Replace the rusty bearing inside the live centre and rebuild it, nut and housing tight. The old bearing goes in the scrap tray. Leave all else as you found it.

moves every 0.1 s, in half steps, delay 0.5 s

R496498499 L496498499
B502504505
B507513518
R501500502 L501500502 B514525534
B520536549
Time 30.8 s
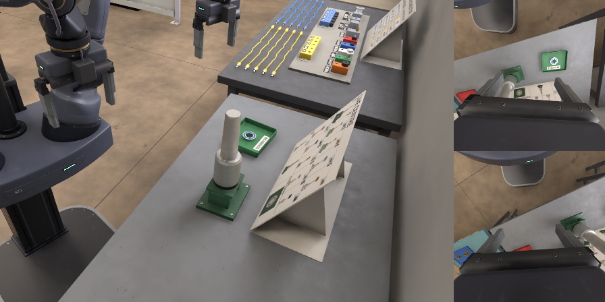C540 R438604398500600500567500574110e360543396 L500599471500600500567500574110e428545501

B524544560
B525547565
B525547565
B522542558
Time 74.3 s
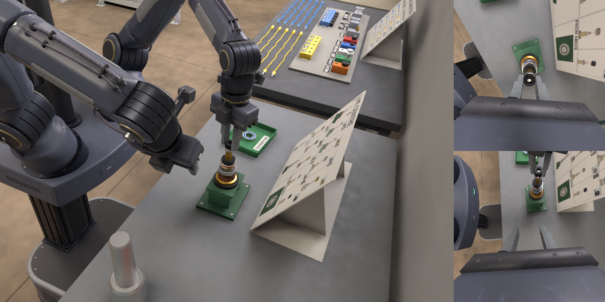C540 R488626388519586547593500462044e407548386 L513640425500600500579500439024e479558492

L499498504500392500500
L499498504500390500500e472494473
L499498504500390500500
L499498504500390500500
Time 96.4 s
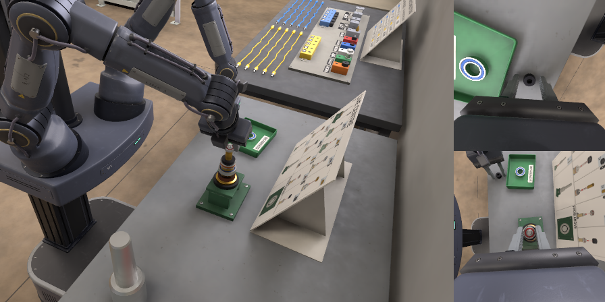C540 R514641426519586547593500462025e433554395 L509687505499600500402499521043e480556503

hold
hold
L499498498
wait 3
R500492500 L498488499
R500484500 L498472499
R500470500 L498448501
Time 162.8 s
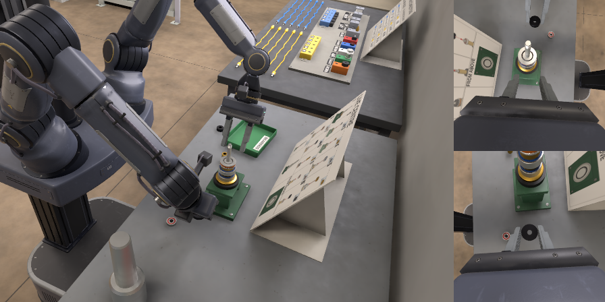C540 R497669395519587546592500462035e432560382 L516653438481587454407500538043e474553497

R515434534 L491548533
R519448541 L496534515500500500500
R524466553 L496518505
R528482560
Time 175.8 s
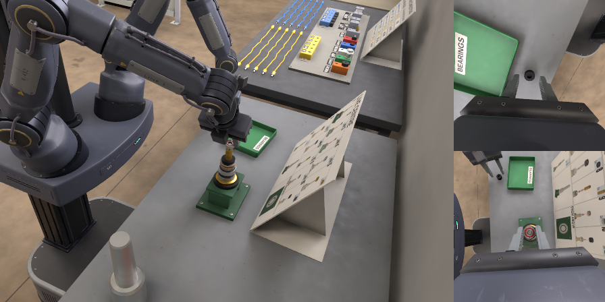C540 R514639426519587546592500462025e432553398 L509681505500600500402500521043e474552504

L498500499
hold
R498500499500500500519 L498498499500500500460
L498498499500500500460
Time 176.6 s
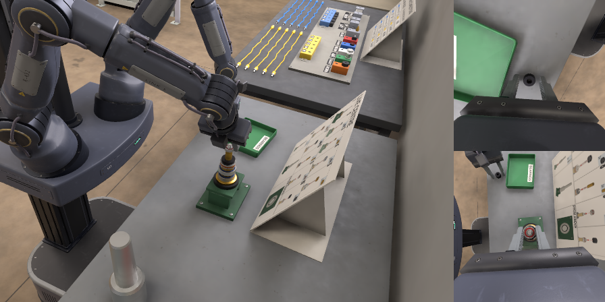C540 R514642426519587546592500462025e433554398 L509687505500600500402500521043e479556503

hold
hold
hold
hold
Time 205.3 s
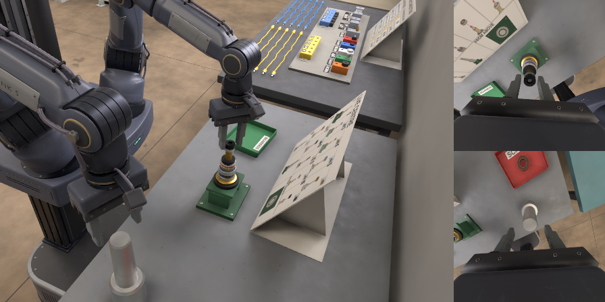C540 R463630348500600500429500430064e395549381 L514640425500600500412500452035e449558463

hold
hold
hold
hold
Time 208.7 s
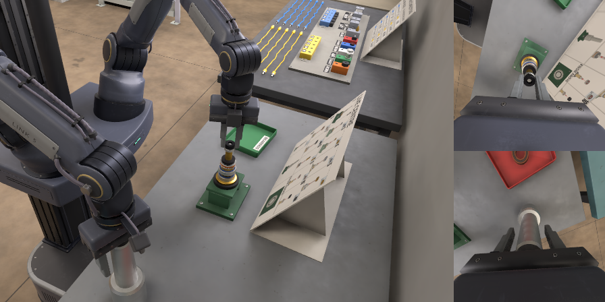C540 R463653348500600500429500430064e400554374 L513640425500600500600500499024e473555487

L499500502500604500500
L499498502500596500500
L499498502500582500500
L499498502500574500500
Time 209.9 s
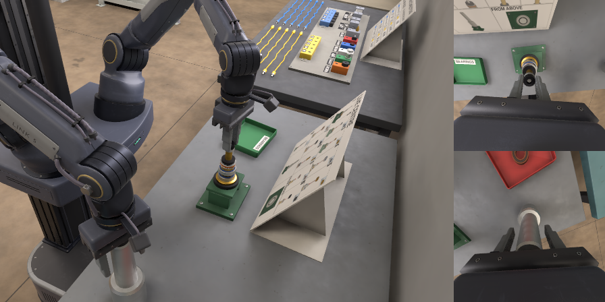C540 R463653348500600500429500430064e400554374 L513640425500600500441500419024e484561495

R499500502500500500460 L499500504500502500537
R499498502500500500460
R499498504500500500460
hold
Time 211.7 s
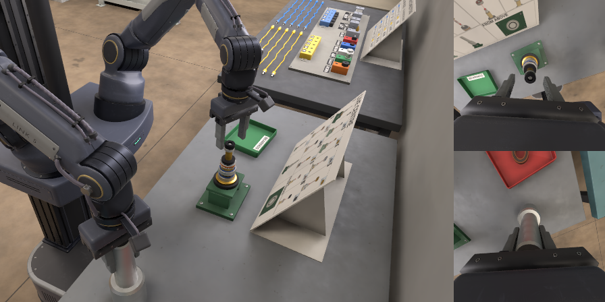C540 R463653348500600500429500430040e400554374 L514638425500600500423500436060e485562497

R505410512 L517484578500468500500
R510416517 L518488576500464500500
R514426525 L516490569500464500500
R518426530499498498500 L515490565500462500500
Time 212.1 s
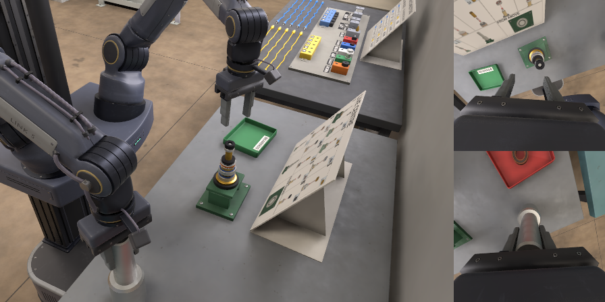C540 R463649348499600501429500430040e400553375 L516625435500600500424500434060e482557504

R522434540499496498500 L514490560500464500500
R527438545499492498500 L514490560502462501500
R531440553501486498500 L513492558502464501500
R537440561501482498500 L513490556500464500500
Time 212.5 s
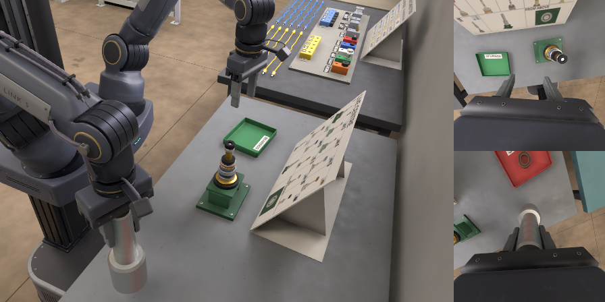C540 R465634350499600501429500430040e396550379 L521621451500600500443500418060e477554515

R540438570498478499500 L513490556500464500500
R543436575498474499500 L513490558500464500500
R544434577501470498500 L513492558500464500500
R545434575501466498500 L511492555500464500500
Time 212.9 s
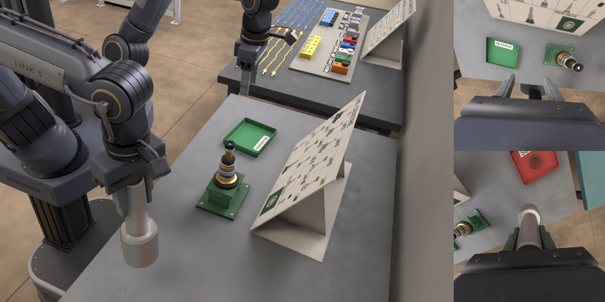C540 R470623359500600500432500426040e396549381 L524619463500600500469500405060e473551521

R545434575501466498500 L513490558500464500500
R543438575501466498500 L514488560500464500500
R544442577501464496500 L515488565500462500500
R546448578501464496500 L514488568500462500500
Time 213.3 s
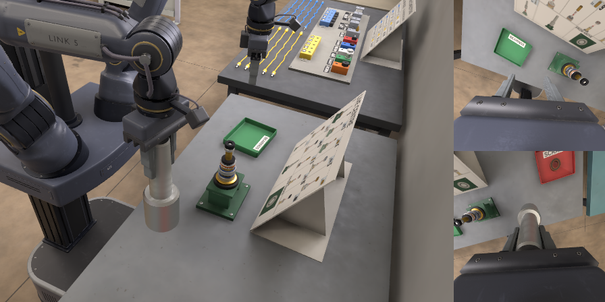C540 R480612373499600500447499415040e401549382 L528617475500600500496500400060e469550526

R546456578501466498500 L515488571500466500500
R548464580501468498500 L516488569501470498500
R543474575501472498500 L512492553501480498500
R539480567501474498500 L506494537500488500500
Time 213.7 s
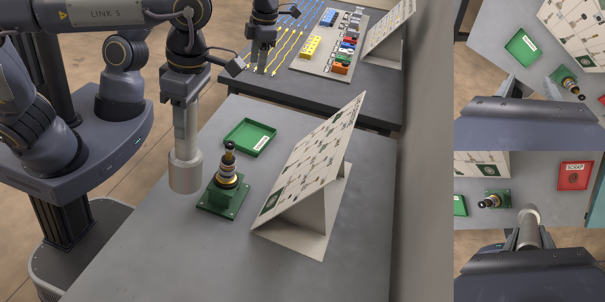C540 R490601389499600500471499404040e411551382 L531615487500600500524500403060e465549529

R531488557501478498500 L501494517
R529496550501482498500
R523506542501484498500
R521514537501486498500
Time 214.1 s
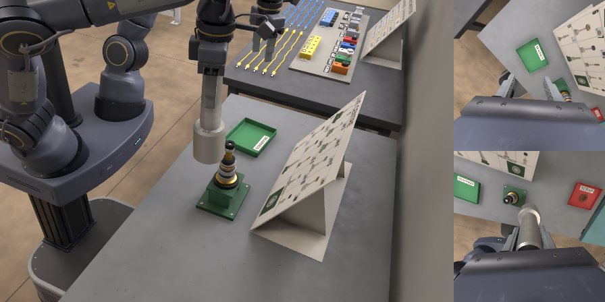C540 R501595406499600500496500400040e425554386 L535613502500600500547500412060e463549532

R515524529500486500500
R508530523500488500500
R504530514500490500500
R500524506500492500500
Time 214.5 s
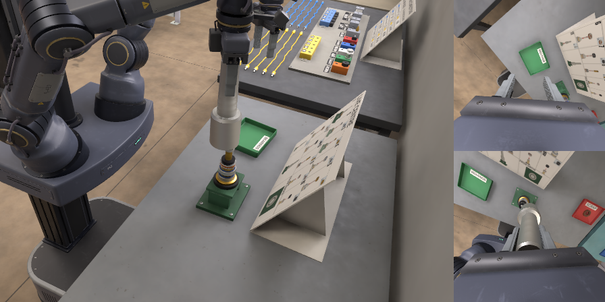C540 R509597419500600500513500401040e436557393 L536613505500600499549500413060e462549533

R498512501
R496500499500498500500
R496490499
R496486499
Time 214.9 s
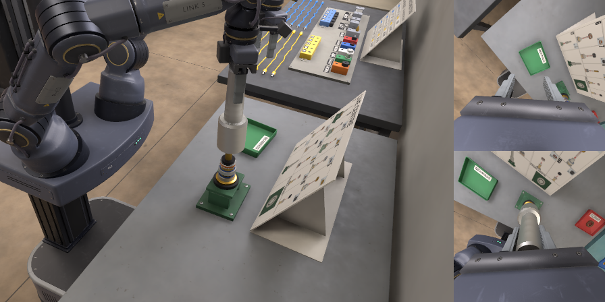C540 R513606425500600500522500403040e441560394 L536613506500600500549500413060e462549533

hold
hold
hold
hold
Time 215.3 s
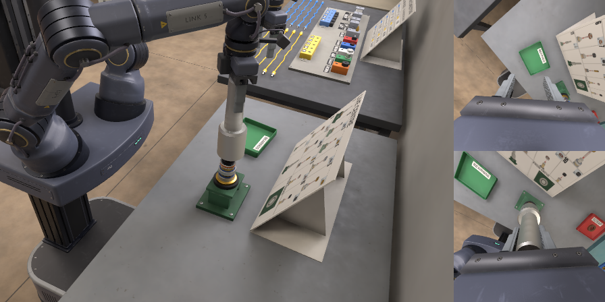C540 R514611425500600500525500403040e442561393 L536613505500600500549500413060e462549533

R492484498 L494498498
R493484496
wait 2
R496484501 L496498499
hold
R496488501
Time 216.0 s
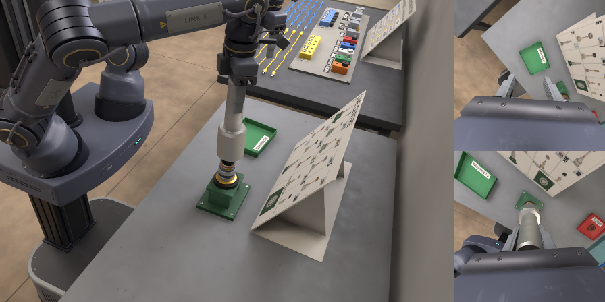C540 R513611425500600500525500403040e442561393 L536613505500600500549500413060e462549533

R496494501
R496508499
R496518499
R496522499
R496520499
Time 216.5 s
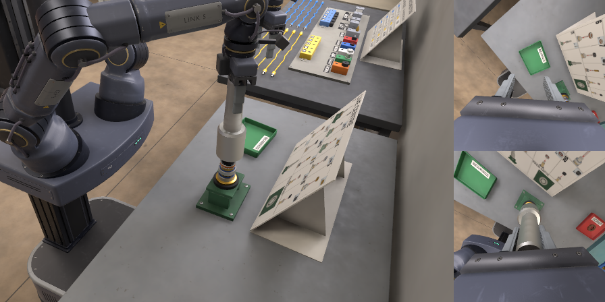C540 R513611425500600500526500403040e442561393 L536613505500600500549500413060e462549533

R496516499
R496510501
R496506501
R496508501
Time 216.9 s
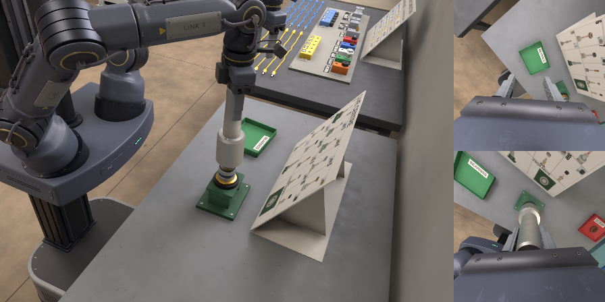C540 R513617425500600500525500403040e441561392 L536613505500600500549500413060e462549533

R496510499
R498510499
R496508499
R496506499
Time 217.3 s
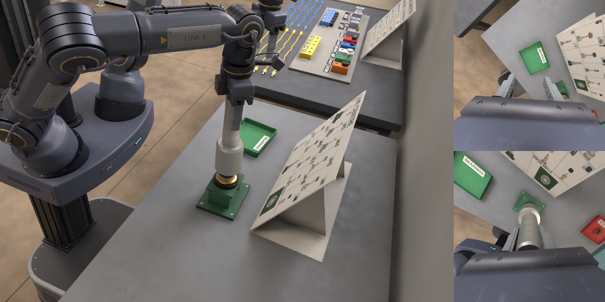C540 R513624425500600500526500403040e442562390 L536613505500600500549500413060e462549533

R496502499
R498498499
hold
hold
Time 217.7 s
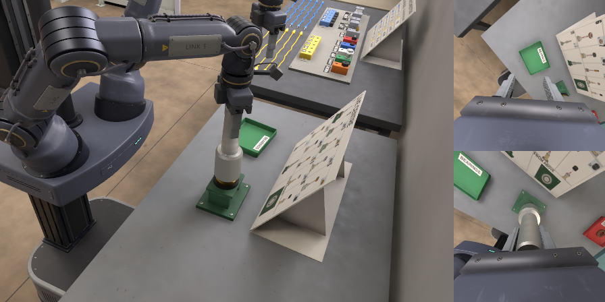C540 R513630425500600500525500403040e443564389 L536613505500600500549500413060e462549533

R496492501500534500500 L498498499
R496492501500570500500
R496492501500592500500
R496492501501604498500
R496492501502608499500
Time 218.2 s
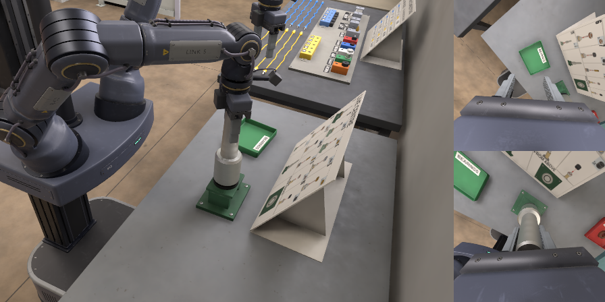C540 R513632425500600500525500403040e443564389 L536613505500600500549500413060e462549533

R496492501502610501500
R496492501502610501500
R496492501502610499500
R496494501502610499500
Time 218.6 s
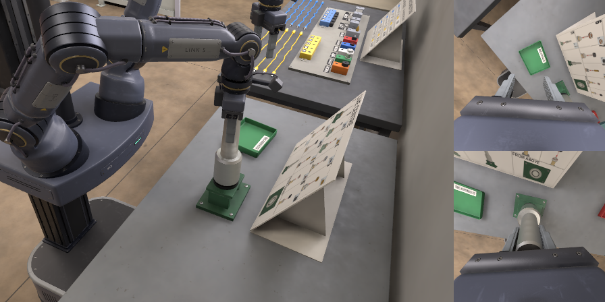C540 R513632425500600500491500400040e443562391 L536613505500600500549500413060e462549533

R496494499502608499500
R496494499501610498500
R494494498500610500500
R494494498500610500500
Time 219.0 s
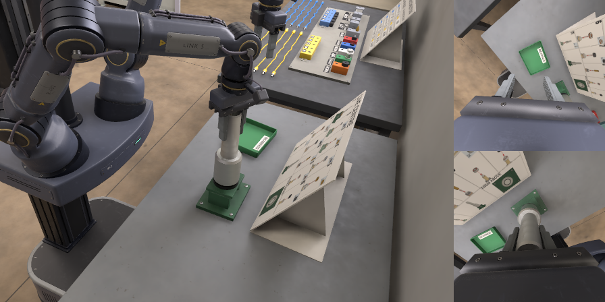C540 R513632425500600499415500447040e441559396 L536613505500600500549500413060e462549533

R494494500500610500500
R494494500500612500500
R494494500500608500500
R494494500502610501500
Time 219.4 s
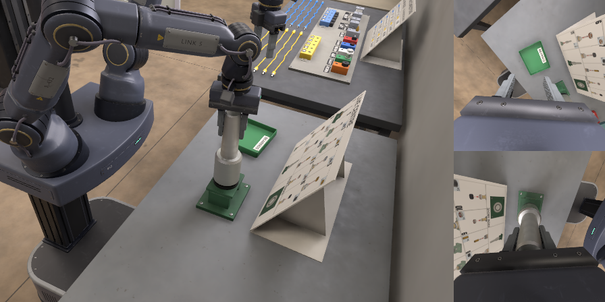C540 R513632425500600500404500527040e440557401 L536613505500600500549500413060e462549533

R494494500502608501500
R494494500502610501500
R494494500502610501500
R494494500502610501500
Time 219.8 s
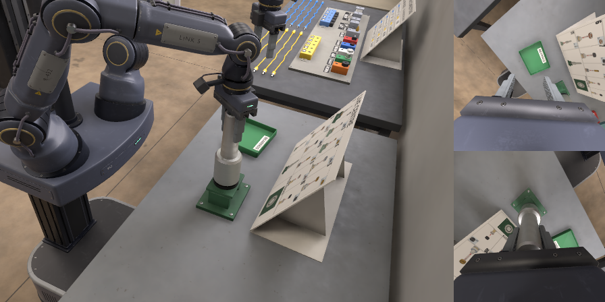C540 R514632425500600500455500589040e439555406 L536613505500600500549500413060e462549533

R494494500502608501500
R494494500502610499500
R494494500502608499500
R496494501502610499500
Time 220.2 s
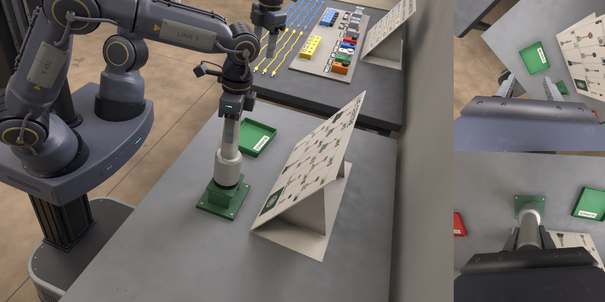C540 R514632425500600499536500593040e438553412 L536613505500600500549500413060e462549533

R496494501502612499500
R496494501501608498500
R496494501501608498500
R496494499500610500500
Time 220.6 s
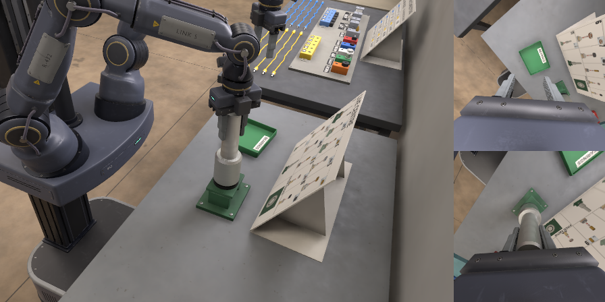C540 R513632425500600499593500537040e437553418 L536613505500600500549500413060e462549533

R496494499500610500500
R496494499500598500500
R496508499500582500512
R496508499500550500500
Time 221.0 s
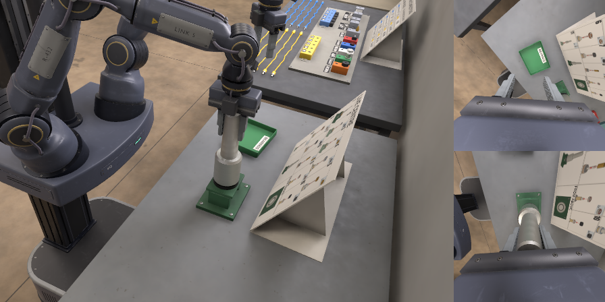C540 R513632425500600500590500456040e437553424 L536613505500600500549500413060e462549533

hold
hold
hold
hold
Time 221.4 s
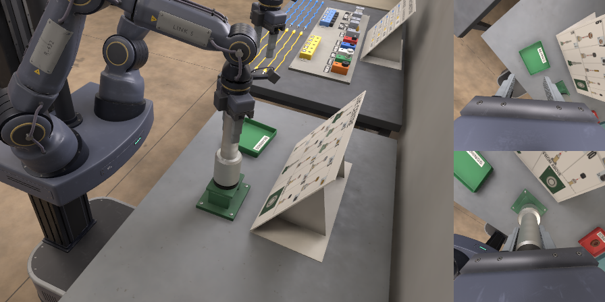C540 R513632425500600500539500408040e437554431 L536613505500600500549500413060e462549533

hold
hold
hold
hold
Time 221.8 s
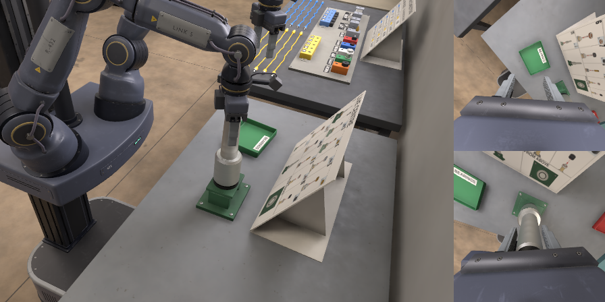C540 R513634425500600500510500400052e437554434 L536613505500600500549500413060e463549533

hold
R499500498
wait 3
R496498499500466500500
R496498499500430500500
R496498499500406500500
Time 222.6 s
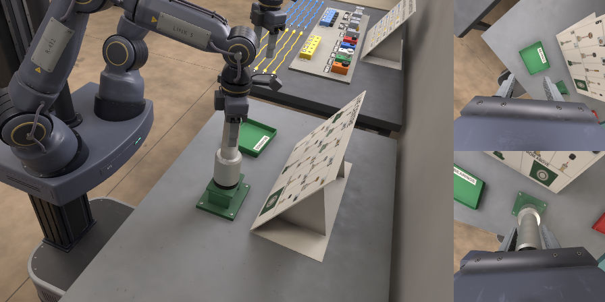C540 R513634425500600500510500401052e438554434 L536613505500600500549500413060e463549533

R498498499500394500500
R498498499500394500500
R498496499500392500500
R496496499500390500500
R496498499500390500500
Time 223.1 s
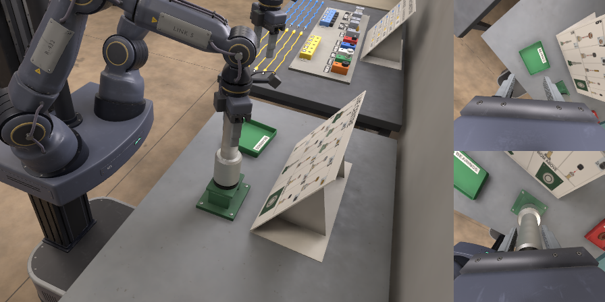C540 R513634425500600500527500404052e437554431 L536613505500600500549500413060e463549533

R496498499500390500500
R498498499500390500500
R498498499500390500500
R498498499500390500500
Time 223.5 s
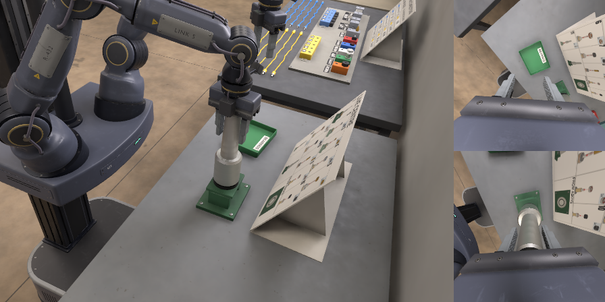C540 R513634425500600500592500461052e438553424 L536613505500600500549500413060e463549533

R496498499500390500500
R496498499500390500500
R498498499500392500500
R498498499500392500500
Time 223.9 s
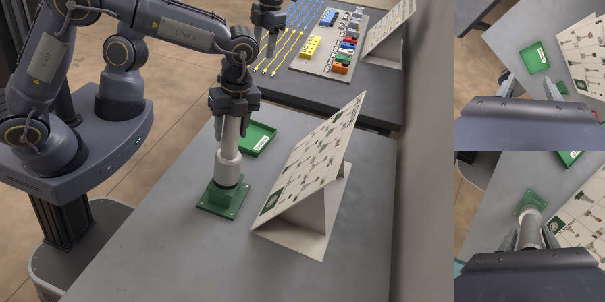C540 R513634425500600500595500532052e438553417 L536613505500600500549500413060e463549533

R498498499500390500500
R496498499500390500500
R496498499500392500500
R498496499500392500500
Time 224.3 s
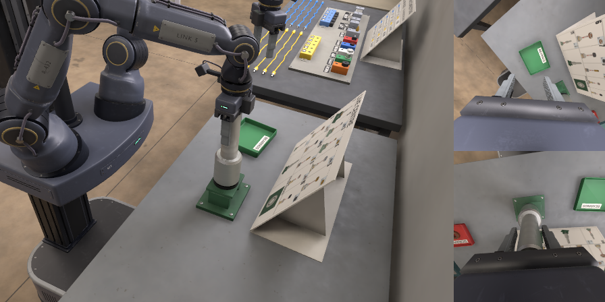C540 R513633425500600500530500595052e438554410 L536613505500600500549500413060e463549533

R498498499498390499500
R498498499498390499500
R496498499500390500500
R498498499500392500500
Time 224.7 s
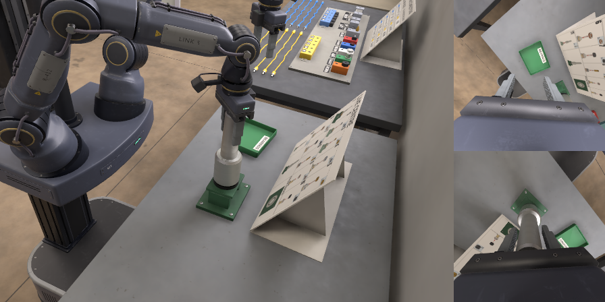C540 R513633425500600500450500586052e439556405 L536613505500600500549500413060e463549533

R498498499500390500500
R498498499500390500500
R498498499500392500500
R498498499500390500500
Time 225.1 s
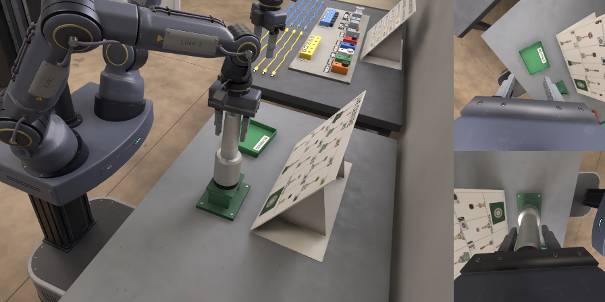C540 R513633425500600499402500521052e440558400 L536613505500600500549500413060e462549533

R496498499500392500500
R496498499501394498500
R498498499501402498500
R498498499500420500500
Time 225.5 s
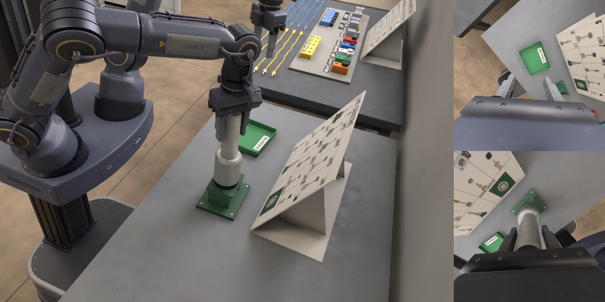C540 R513633425500600500418500443052e442560395 L536613505500600500549500413060e462549533

R498498499500450500500
hold
hold
R498500501500500500460
